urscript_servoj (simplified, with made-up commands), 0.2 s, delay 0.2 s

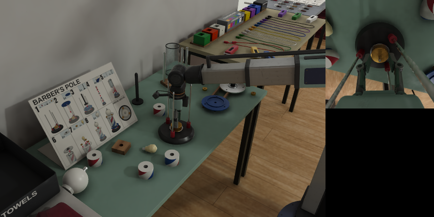R joints 71 78 144 144 0 -78 -4, 290 -693 67, 0 0 -100, -92 -40 0, 46. Torso joints 695. Base. Camera 1225 -81 893, -67 -49 -56, -59 80 0
servoj([1.2369, 1.3680, 0.144, 0.144, -0.0006, -1.3674, -0.0747])
rq_move(132)
set_torso([0.695])
set_base([0.000, 0.000, 0.0000])

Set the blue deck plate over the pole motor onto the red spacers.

servoj([1.2357, 1.4504, 0.139, 0.139, -0.0006, -1.4496, -0.0734])
